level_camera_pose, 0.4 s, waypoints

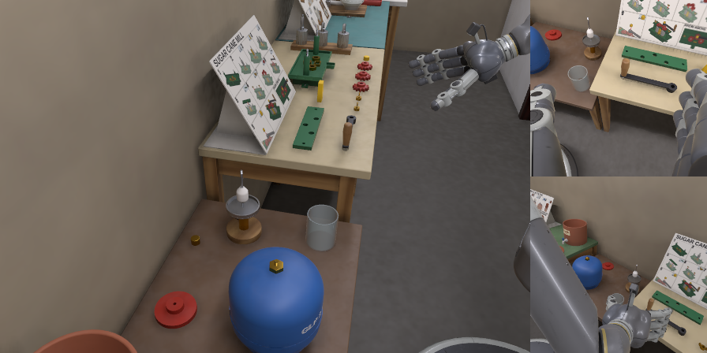R 416 475 1040, -85 53 4, 3 -2 100, 152, tips 0 -92 176, 30 90 178, 0 90 178, -30 90 178. Base. Camera 865, 0 59 81, 100 1 0
R604619510415553504503498600152t500500500i500500500m500500500r500500500 B500500500

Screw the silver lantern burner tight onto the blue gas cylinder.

B502500508
